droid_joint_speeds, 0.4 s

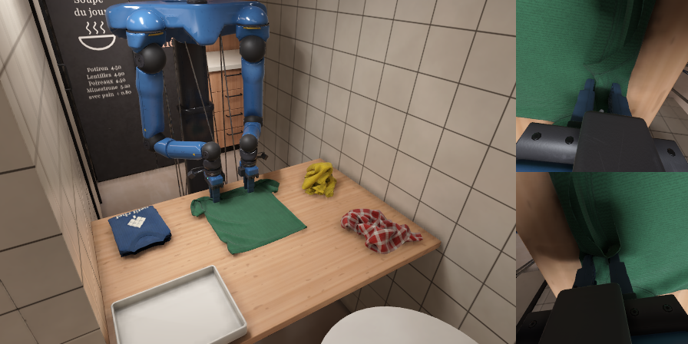R joints -31 -15 118 0 -104 -59, 302 -82 17, 0 0 -100, 100 0 0, 23. L joints -31 -14 118 0 -104 -59, 305 81 17, 0 0 -100, -100 0 0, 23. Torso joints 698. Base. Camera 1377 -459 829, -75 41 -52, 47 88 1

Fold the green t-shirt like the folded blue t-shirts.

[0.00, 0.01, 0.00, 0.01, -0.01, 0.00, 0.85, 0.01, 0.01, 0.00, 0.01, -0.01, -0.01, 0.87, 0.000, 0.000, 0.000, 0.000]
